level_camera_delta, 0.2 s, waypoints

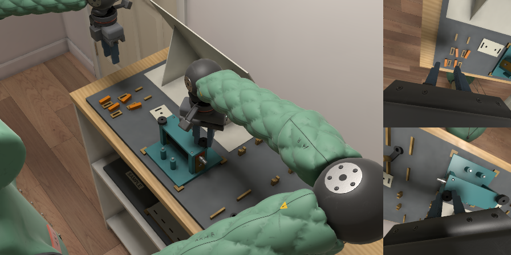R 22 905 805, 0 100 0, -95 0 30, 23. L -242 862 1100, 0 100 -1, 61 -1 -79, 34. Camera 1033, -1 73 68, 100 1 0

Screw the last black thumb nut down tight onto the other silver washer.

R500499500501554498477 L500500500
